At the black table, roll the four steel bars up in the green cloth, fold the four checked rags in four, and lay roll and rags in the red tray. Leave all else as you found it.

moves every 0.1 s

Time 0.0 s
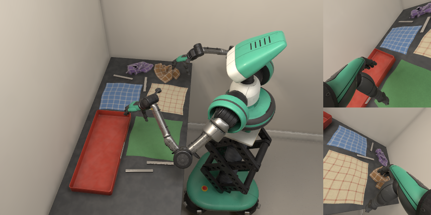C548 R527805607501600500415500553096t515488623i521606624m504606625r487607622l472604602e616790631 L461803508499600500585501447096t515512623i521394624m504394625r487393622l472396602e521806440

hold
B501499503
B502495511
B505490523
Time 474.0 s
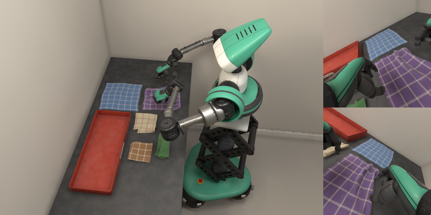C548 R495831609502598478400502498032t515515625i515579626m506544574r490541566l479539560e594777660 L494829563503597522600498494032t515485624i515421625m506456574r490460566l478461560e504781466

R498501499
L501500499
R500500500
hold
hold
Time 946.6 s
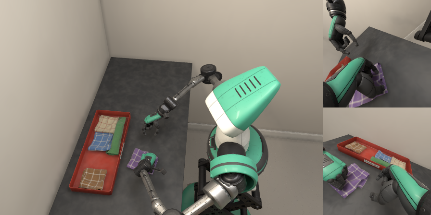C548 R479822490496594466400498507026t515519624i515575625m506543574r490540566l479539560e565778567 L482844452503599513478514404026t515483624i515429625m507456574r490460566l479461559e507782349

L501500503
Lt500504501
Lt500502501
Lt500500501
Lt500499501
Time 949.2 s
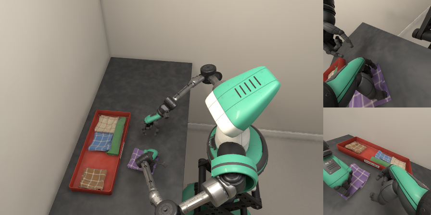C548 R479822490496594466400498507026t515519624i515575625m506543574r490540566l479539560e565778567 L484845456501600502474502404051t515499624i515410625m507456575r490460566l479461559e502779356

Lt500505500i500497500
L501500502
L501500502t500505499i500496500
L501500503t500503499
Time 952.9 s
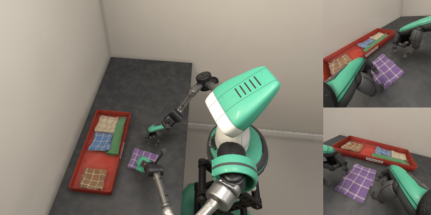C548 R482832479487591461404499528019t515523624i515571625m506543575r490540566l478539559e560789562 L477832446520591535585501447019t515477624i515430625m506457573r490460565l479461559e515773336

R502518483 L498514500500482499500t500497500i500504500l501500500
R502518482i500499500 L498514501500483500500t501493499i501508499m500500498r500500498l500499498
R502517484 L499513502500485500500t500499500i499500500m500500501r500500501l501500500e498511505
R502513488 L499510501500489500500r500500501l500500501
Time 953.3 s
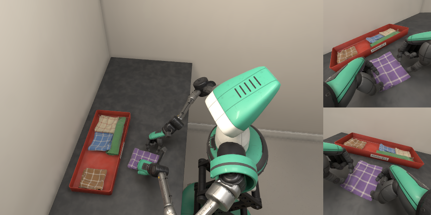C548 R482838473488591462404499528019t515523624i515571625m506543575r490540566l478539559e557796558 L476837446513591539594501466013t516473624i516434625m506457572r490460565l479461558e515779337

R501508492 L500506501500493500500i499495501
R501504496 L499503500
hold
hold
hold
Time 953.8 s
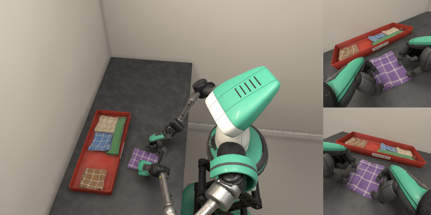C548 R483840471487591462404499528019t515523624i515571625m506543575r490540566l478539559e556798556 L476839446511591539596501471018t515476624i515429626m506457574r490460566l479461560e514780338

R499503500 L500503500
R499506500 L500506500
R498510499 L499510501
R498511498 L499512501
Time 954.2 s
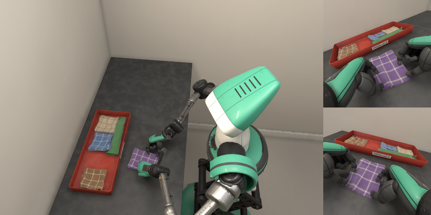C548 R482843471488591462404499528019t515523624i515571625m506543575r490540566l478539559e556799556 L475842447511591539596501471018t515476624i515429626m506457574r490460566l479461560e514781339

R498511498 L499512500
R499510500 L499510500
R500507500 L500507500
R501505500 L500504500
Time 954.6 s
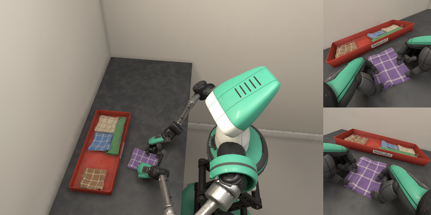C548 R482846471487591462404498528019t515523624i515571625m506543575r490540566l478539559e557801555 L475845447511591539596501471018t515476624i515430626m506457574r490460566l479461560e514783339

L500503500
hold
Ri499499500
hold
R500503500
Rt500502500i500497500 L501502500t500498500i500503499
R501503500t500509498i501490498m500500497r500500498l501500499 Lt500493499i501507498m500500498r500500498l500500498
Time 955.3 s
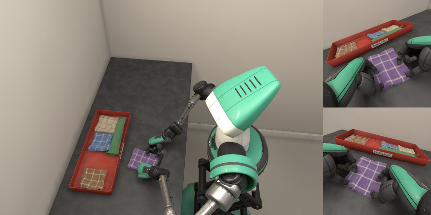C548 R482846470487591461404498528017t516525624i515570625m506543574r490540566l478539559e557801555 L475845447510591540596501471017t515476624i515431625m506457574r490460566l479461560e514783339

Rt501517496i502482495r500500497l501500497 L502502500t501487497i502513497m500500497r500500497
R502503500t501522494i503478493m500500497r500500497 L502502499t501482495i502517495m500500497r500500497l501500497
R502502499t501518494i502483494m500500497r500500497l501500497 L502501499t502479493i503520493m500500497r500500497
R502500499t500509497i501492498m500500497r500500497 L502500499t501486495i502513495m500500497r500500497l501499497
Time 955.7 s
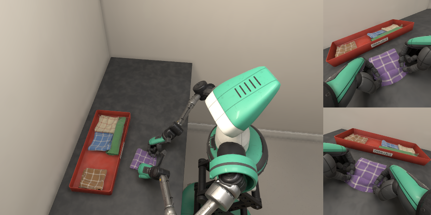C548 R482847470487591462404499528000t516539621i517554621m506543571r490540562l479539556e557801555 L476846446511591539596501471000t516461621i517445621m506457571r490460563l479461557e515784339

R502500499t500507498i501494499m500500497r500500497l501501498 L502500500t500490497i501510497m500500497r500500497
R502501500t500504500i500497500m500500497r500500497l500500498 L502500500t500492498i500507498m500500497r500500497l500500498
R502501500t500503500i500498500m500500497l500500498 L502500500t500493498m500500497r500499497l500500498
R502501499t500501500i500499500m500500497r500501498l500500498 L502501499t500495499i501505499m500500497l500500498
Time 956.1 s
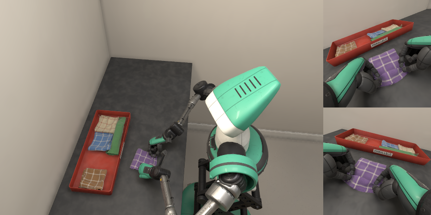C548 R483847470487591462404498528000t516539622i517555623m507544566r490540559l479540553e557801555 L476846446511591539596501471000t516461621i517445622m506456566r490459558l479460553e515784339

R502501499t499500500i500500501m500500499r500501499 L502501499t500497500i501504500m500500497r500499498l500499498
R502501499t499497501i499503501m500500502r500500502l500500502 Lt500498500i500503500
R503502499i499504501m500500509r500500508l500499507 L502501500t500495499i500505499m500499498r499499499l500499499
Rt500502500i500499500m500500505r500500505l500500504 L502501500t500496499i500503499r499499499l500499499
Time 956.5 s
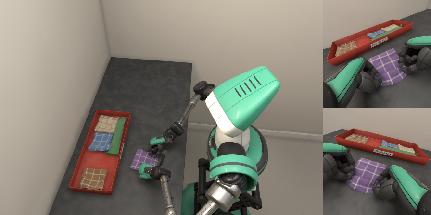C548 R484847470487591462404498528000t516538622i516557624m507543571r490540563l479539557e557801555 L477846446511591540596501471000t516462623i517446623m507456563r490458557l478459552e515784339

R502502500i500499500m500501500r500501499l500501500 Lt500498500i500501500
Rt500502500i501497500m500500497r500500497l501501497 L501502499t500500501i500500501m500500501r500499500
Ri500499500m500500497r500500497 Lt500501501i500499501m500500502r500500502l501501502
Rt499500500i499500500m500500497r500501498l500501498 Lm500501504r500501503l501501503
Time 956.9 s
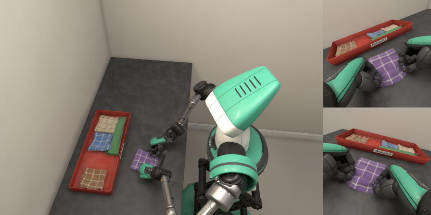C548 R484847470487591462404498528000t516540623i517556624m507544569r490540561l479540555e558801555 L477846446511591540596501471000t516462623i517445624m507456564r490458557l478459552e515784338

Rt499499501i499501500 Lt499501500m500501504r500501504l501501503
Rt499498501i500502501m499500500r499501500l500500501 Li499499500m500500504r500501503l500501503
Rt499501500i500498500m500500502r499500502 Lt499498500i500502500m500500503r500500503
Rt500506498i501493498m500500501r500500501l500500501 Lt500494498i501507498m500500501r500500501
Rt501510496i502489496m500500498r500501498l500500498 Lt501489496i502511496m500500498r500499498l500499498
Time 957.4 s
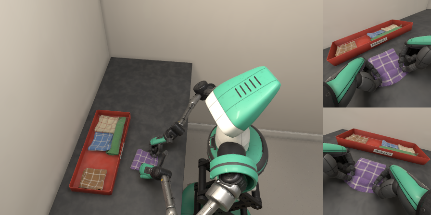C548 R484847470487591462404498528000t516540623i516556624m507544568r490541561l479540555e558801555 L478846446511591540596501471000t516462623i516445625m507456569r490459562l478460556e515784338

Rm500500497 Li502511496m500500497l501499498
Rm500500497r500501497l500501498 Lm500500497r500499497l501499498
Rt500510497m500500497r500501497l500501498 Lm500500497r500499497l500499498
Rm500501498 Lt500489496m500500497
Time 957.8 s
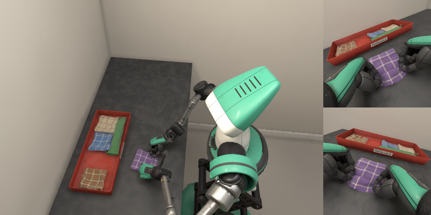C548 R484847470487591462404498528000t516540623i517556624m507544565r490543557l478541552e558801555 L478846446511591540596501471000t516462623i517446624m507456566r490458558l479459553e515784338

Rm500501498 Lm500499498r500499498l500499498
Lm500499498r500499498
R500502500
R500501500 L500500500
R500499500 L500498500
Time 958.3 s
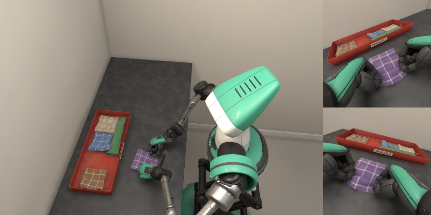C548 R484847470487591462404498528000t516541623i517556624m507545563r490543556l478541551e558801555 L478845446511591539596501471000t516462623i517446624m507455563r490457556l478458551e515784338

R500495499e497496501 L500495501500499501500
R499492499 L499492501
R498488500 L499488501
R498486500 L498485500
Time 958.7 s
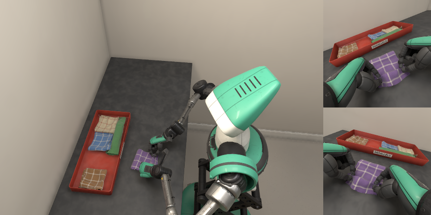C548 R484843470487591462404499528000t516541623i517556624m507545563r490543556l478541551e556800555 L477842446510591540596502472000t516462623i517446624m507455563r490457556l478458551e515783338

R498483500 L498483500
R497482500 L497483501
R497485501 L497485501e496490500
R498489500 L498488501
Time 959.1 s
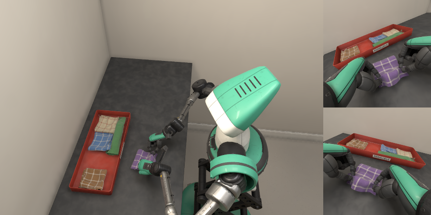C548 R483837470487591462404499528000t516541623i517556624m507545563r490543556l478541551e555798556 L476836446510591540596502472000t516462623i517446624m507455563r490457556l478458551e515780338

R499494500 L499493500
hold
R500499500
hold
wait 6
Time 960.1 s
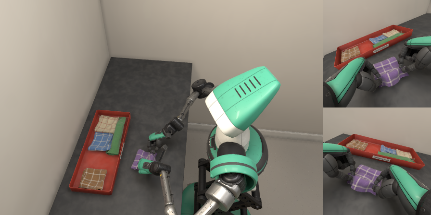C548 R482836470487591462404499528000t516541623i517556624m507545563r490543556l478541551e554798556 L476835446510591540596502472000t516461623i517446624m507455563r490457556l478458551e514779338

R499497500 L499497500
R496494501500499501500 L497494500
R493488501 L493488500500499500500
R490483501 L490482500
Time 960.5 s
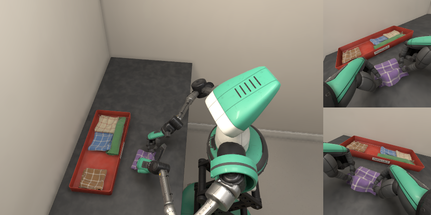C548 R481833470487591461404498528000t516541623i517556624m507545563r490543556l478541551e554797556 L474832446509591540596502473000t516461623i517446624m507455563r490457556l478458551e514778338

R486476501500498500500 L487476500500498501500
R482472502500497501500e486488500 L484472500500498501500
R481469502500497501500 L483469500500497501500
R482467501500497501500 L484467500
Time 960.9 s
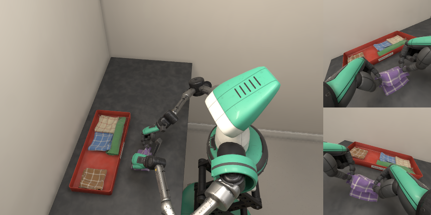C548 R474822471488591461403497524000t516541623i517556624m507545563r490543556l478541551e549793556 L468821446507591540597503476000t516461623i517446624m507455563r490457556l478458551e512774338

R484465500 L486466499500497501500
R486465500501498501500 L488464498e497483501
R489464499501497501500 L491463497501497501500e499483499
R491463498500497501500 L492463497e499484500
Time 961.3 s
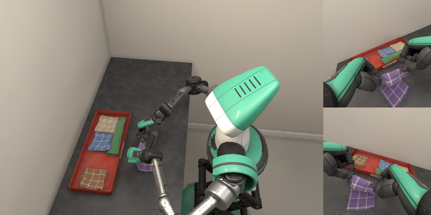C548 R468808470488591461402496520000t516541623i517556624m507545563r490543556l478541551e543789554 L464806446505591541598504479000t516461623i517446624m507455563r490457556l478458551e511768339

R491465497500497501500 L493465496500497501500e499487500
R489466496 L491465496500497501500e498487502
R486469496500498501500 L489469495500497501500e498488503
R484472495500497501500 L486473495500498500500
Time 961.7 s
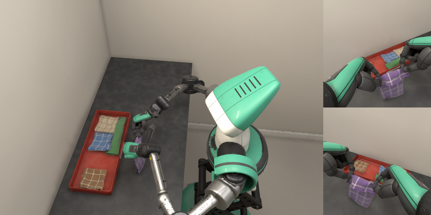C548 R464795469488591461402495518000t516541623i517556624m507545563r490543556l478541551e536785552 L460793444502591541598505483000t516461623i517446624m507455563r490457556l478458551e511763339

R481478494500497501500 L483477494500497501500
R479482494500497501500 L481481494500497501500
R480486495500498501500 L483486494500497501500
R483489495500498501500 L486489495
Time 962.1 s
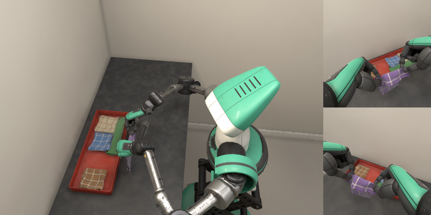C548 R456788467489591460401494514000t516541623i517556624m507545563r490543556l478541551e530783547 L453786442500591541599506487000t516461623i517446624m507455563r490457556l478458551e510760340

R488492497 L490493496500499501500
R493495498500499501500 L493495498500499501500
R497497499
hold
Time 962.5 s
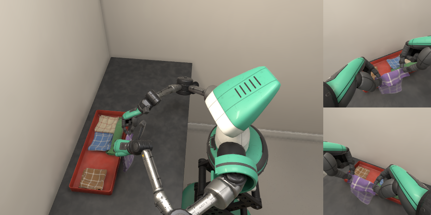C548 R453786466489591460401493512000t516541623i517556624m507545563r490543556l478541551e527782545 L450785441499591541599507488000t516461623i517446624m507455563r490457556l478458551e509760341

hold
hold
hold
hold
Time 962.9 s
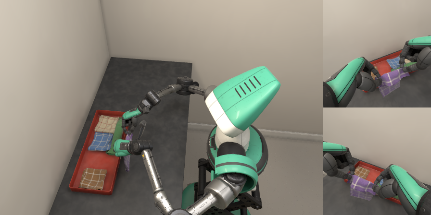C548 R453786466489591460401493512000t516541623i517556624m507545563r490543556l478541551e527782545 L450785441499591541599507488000t516461623i517446624m507455563r490457556l478458551e509760341

hold
hold
hold
hold
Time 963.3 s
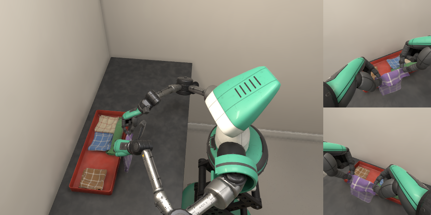C548 R453786466489591460401493512000t516541623i517556624m507545563r490543556l478541551e527782545 L450785441499591541599507488000t516461623i517446624m507455563r490457556l478458551e509760341

hold
hold
hold
hold
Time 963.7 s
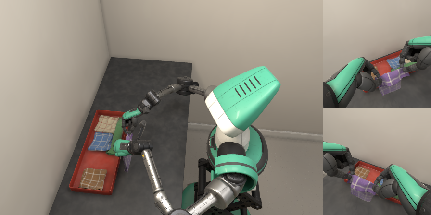C548 R453786466489591460401493512000t516541623i517556624m507545563r490543556l478541551e527782545 L450785441499591541599507488000t516461623i517446624m507455563r490457556l478458551e509760341

hold
hold
hold
hold
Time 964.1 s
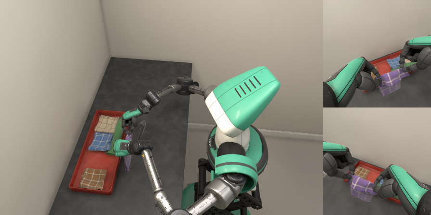C548 R453786466489591460401493512000t516541623i517556624m507545563r490543556l478541551e527782545 L450785441499591541599507488000t516461623i517446624m507455563r490457556l478458551e509760341

hold
hold
hold
hold
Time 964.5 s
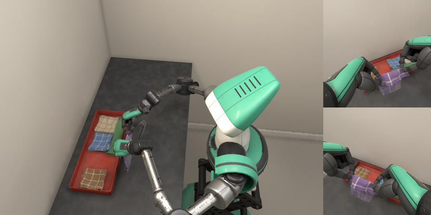C548 R453786466489591460401493512000t516541623i517556624m507545563r490543556l478541551e527782545 L450785441499591541599507488000t516461623i517446624m507455563r490457556l478458551e509760341

hold
hold
hold
hold
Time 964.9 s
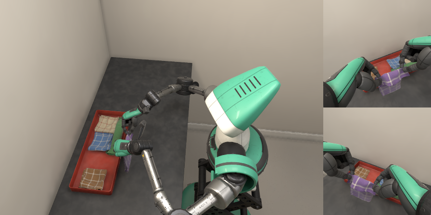C548 R453786466489591460401493512000t516541623i517556624m507545563r490543556l478541551e527782545 L450785441499591541599507488000t516461623i517446624m507455563r490457556l478458551e509760341

hold
hold
R497501500501500500500 L497501500
R494503500 L494503500501500500500
R488506500501500501500 L488506500
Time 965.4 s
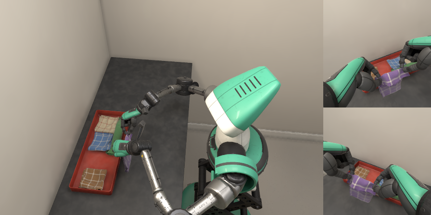C548 R451787466489591461401493512000t516541623i517556624m507545563r490543556l478541551e527782544 L449786441499591542599507488000t516461623i517446624m507455563r490457556l478458551e509760341

R483509500502500501500 L483509500501500501500
R477511500502500501500 L477511500501500502500
R474512500503500502500 L474513500502500502500
R474513500 L474514500502500502500e495505507
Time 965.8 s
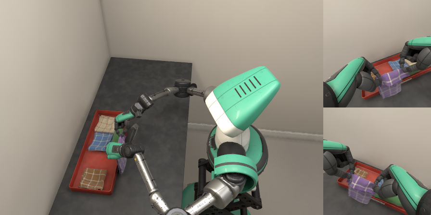C548 R442792466487592464401491512000t516541623i517556624m507545563r490543556l478541551e524783541 L439790441497590543599509488000t516461623i517446624m507455563r490457556l478458551e507763343

R476514500502501502500 L476515500502500502500e495504507
R478515501 L478515501
R480517502501500502500 L480517501501500502500
R481517502501500502500 L482517502
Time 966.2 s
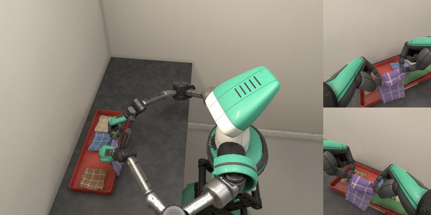C548 R433798467486593466401489512000t516541623i517556624m507545563r490543556l478541551e522784537 L430797442495589545599511487000t516461623i517446624m507455563r490457556l478458551e505765346

R483518502e498503496 L483518502
R483518502500500502500 L483518502500499502500
R483517503500500502500 L483519502
R484517502500500502500 L484517502501500502500
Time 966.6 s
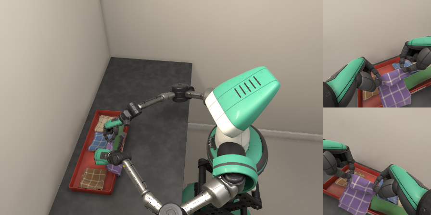C548 R426805467484593466402487512000t516541623i517556624m507545563r490543556l478541551e521786535 L423804442494589545598513488000t516461623i517446624m507455563r490457556l478458551e503768350

R485517501500501503500 L485518502501500502500
R485518501 L485518501500500503500
R485518502500500503500 L485517502500500503500
R485517502500500503500 L485517502501500503500
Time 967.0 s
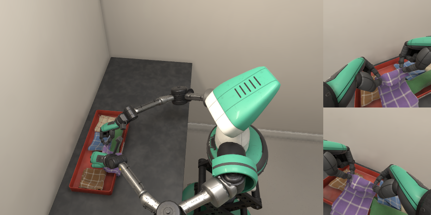C548 R420813468481592466402484512000t516541623i517556624m507545563r490543556l478541551e520788532 L417811443491589545598516487000t516461623i517446624m507455563r490457556l478458551e502772353

R486517503501500503500 L486517502501500503500e497504508
R486517502500500503500 L486517501e497505509
R486517501500500503500 L486516501500499503500e496506511
R485515502 L486516502500499503500
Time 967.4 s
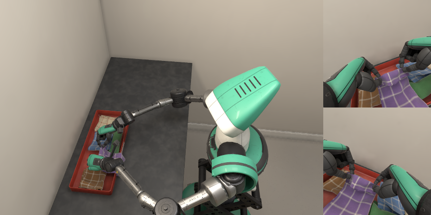C548 R414819469478592466403480512000t516541623i517556624m507545563r490543556l478541551e520790529 L411818444488588546597519488000t516461623i517446625m507455563r490457556l478458551e500774357

R485512502501500503500 L486512502500500503500
R485509502 L485510501500500503500
R486508501500500503500 L485508502500500503500
R486505501500501503500 L486506502501500503500
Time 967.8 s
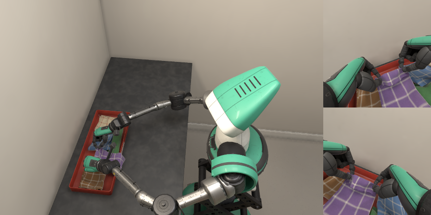C548 R408823470475591467403477512000t516541623i517556624m507545563r490543556l478541551e518791525 L405822445485588546597523488000t516461623i517446625m507455563r490457556l478458551e499777362

R486504502500501503500 L486504502501500503500
R486502502500500503500 L486503501
R486501502500500503500 L486501502500499502500
R486500502 L486499501500499502500
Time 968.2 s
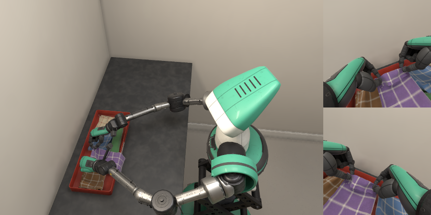C548 R402825470472590467404474512000t516541623i517556624m507545563r490543556l478541551e516790521 L399823445482587546596526488000t516461623i517446625m507455563r490457556l478458551e497778367

R486498502 L486498502
R488497502501500501500 L488497502
R490497501 L490498501500500501500
R493498501500500501500 L493498501
